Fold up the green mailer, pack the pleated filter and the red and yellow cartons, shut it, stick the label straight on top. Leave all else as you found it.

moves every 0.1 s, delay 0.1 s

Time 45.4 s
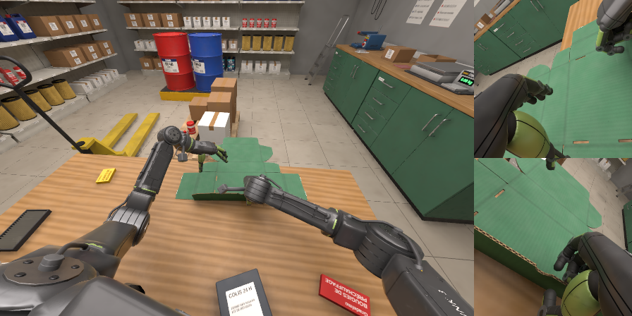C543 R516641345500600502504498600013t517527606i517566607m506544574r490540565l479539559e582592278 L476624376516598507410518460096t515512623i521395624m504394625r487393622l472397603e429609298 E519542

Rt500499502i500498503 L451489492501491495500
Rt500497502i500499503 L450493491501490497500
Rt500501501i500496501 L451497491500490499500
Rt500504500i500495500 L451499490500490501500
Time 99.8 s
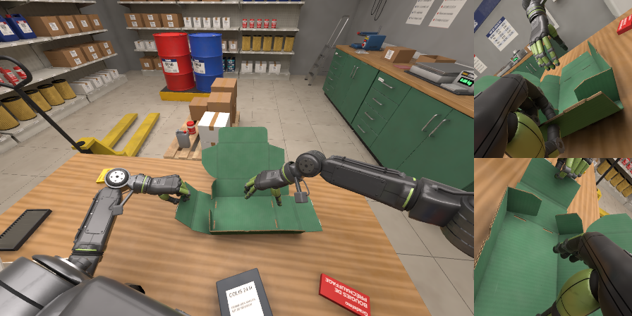C543 R530623333497600502404497529096t515488623i521605624m504606625r487607621l472604602e606562276 L459629334548587505413548490000t517465606i519451608m507455562r490457556l478458551e412618261 E519542

R552486499501506505500 Lt500510500i498484500m500500502r500501502l500501501
R552486498501506505500e527499471 Lt499519501i497476499m500501506r500503503l501502505
R539489498500505504500 L497489499t498514501i498482499m500502508r500502506l500501504
R519493499 L494471498t499505500m500502508r500501504l501502504
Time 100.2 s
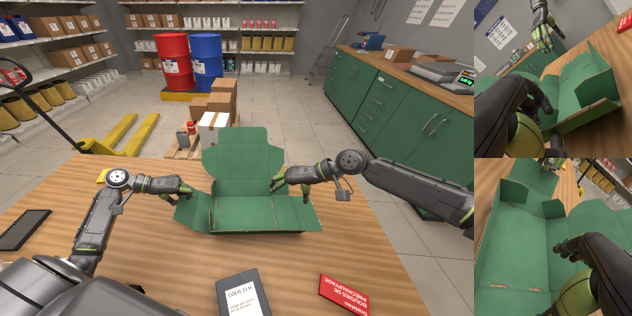C543 R552617333490599504408489537096t515488623i521605624m504606625r487607621l472604602e619562263 L458629334547588505413548489021t516480607i517431608m507456566r490459558l478460553e411618261 E519542

L494459499500500501500t501497500i500499500m500500506l501501504
L498458499500500503500r500500502l501501504
L507467500499500507500t501498500r500500502
L518482501498499512500r500500502
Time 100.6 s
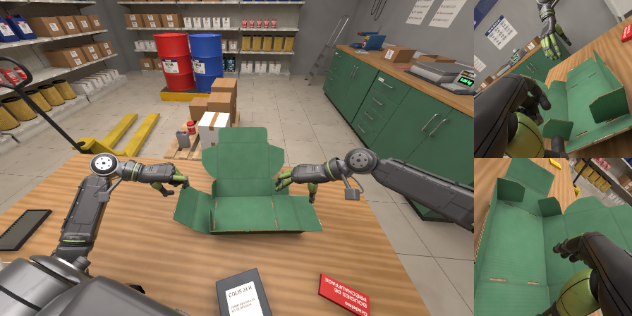C543 R554616333489599503408488538096t515488623i521605624m504606625r487607621l472604602e621562261 L457613334544590505411545489022t517480607i517427608m507456573r490459562l479461558e407614265 E519542

L524492502498499515500r500500502l500500501
L526496502498500515500r500500502e499488525
L526497503498499515500r500500502
L525498502499499515500
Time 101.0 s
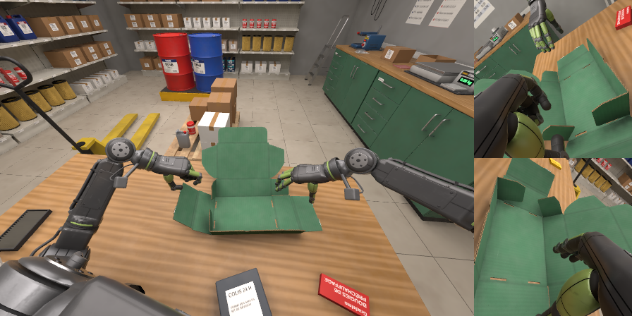C543 R554616333489599503408488538096t515488623i521605624m504606625r487607621l472604602e621562261 L466610335523597502404523487022t517479607i517427608m507456574r490460565l478461559e404608275 E519542

L519498501499499511500
L510498500500500505500
hold
L500499498
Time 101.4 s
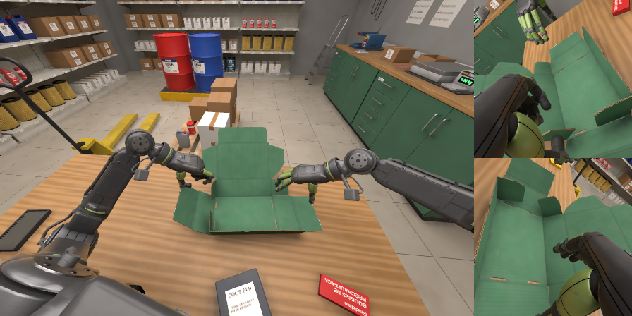C543 R554617332489599503408488538096t515488623i521605624m504606625r487607621l472604602e621562260 L472610336510600501401510486022t517479607i517427608m507456574r490460566l479461560e405604284 E519542

hold
L500499499500500500500
B500500501
B500497509
B501493523
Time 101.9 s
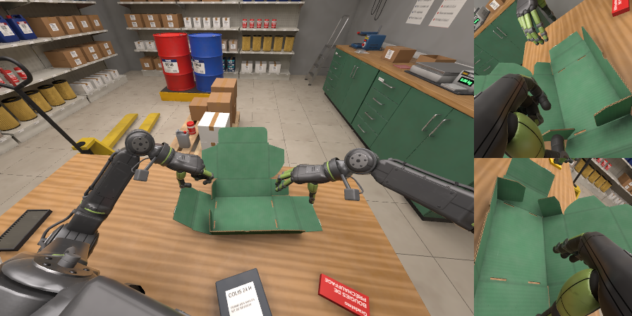C543 R554617333489599503408488538096t515488623i521605624m504606625r487607621l472604602e621562261 L472610336510599501401510486022t517479607i517427608m507456574r490460566l479461560e405604284 E519542

B501489539
B502485553
B503481562
B503480568
